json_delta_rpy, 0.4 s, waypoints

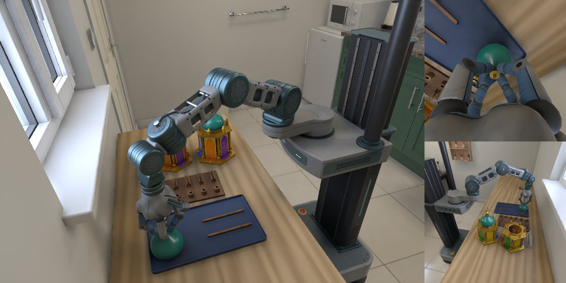R 693 223 88, 0 0 -100, 100 -1 0, 18, tips 0 -19 157, 18 0 158, 0 18 157, -19 0 158. Base. Camera 665 800 730, -20 -82 -54, -96 28 -7

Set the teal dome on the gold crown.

{"arm": {"position": {"x": 0.1, "y": 0.0, "z": 3.0}, "grip": 0.00, "thumb": {"thumb_x": 0.0, "thumb_y": 20.4, "thumb_z": -10.5}, "index": {"index_x": -28.4, "index_y": 0.0, "index_z": -18.4}, "middle": {"middle_x": 0.0, "middle_y": -30.6, "middle_z": -19.1}, "ring": {"ring_x": 28.3, "ring_y": 0.0, "ring_z": -17.8}}, "base": {"forward": -0.1, "left": 0.0, "turn_left": 0.0}}
